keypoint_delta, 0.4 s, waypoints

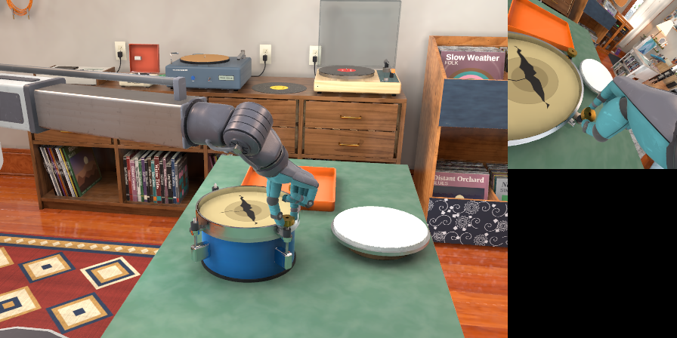R 66 445 934, 0 100 0, 76 -1 65, 5, tips 15 28 122, 16 63 122, 7 33 70, -8 29 65, -17 31 57. Base. Camera 592, 0 35 94, 100 0 0

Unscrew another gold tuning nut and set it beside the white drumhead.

R501496500502500504494500497t501514496i502485496m500500500r500500499l501500501 B500500500
